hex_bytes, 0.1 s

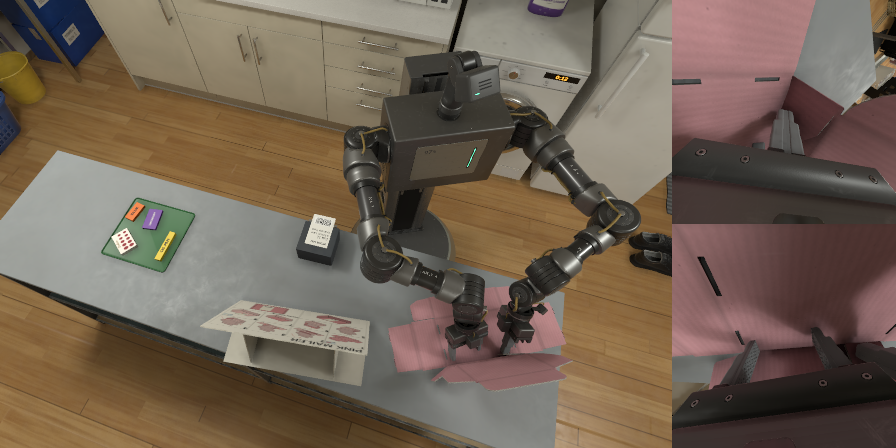R 357 1243 234, 14 91 -38, 94 0 35, 74. L 472 1230 237, -12 81 -57, 12 -56 -82, 0. Base. Camera 1261, -2 88 47, 100 2 0

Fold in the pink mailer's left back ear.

80080080080080080054184A792789825774802FFF800800800
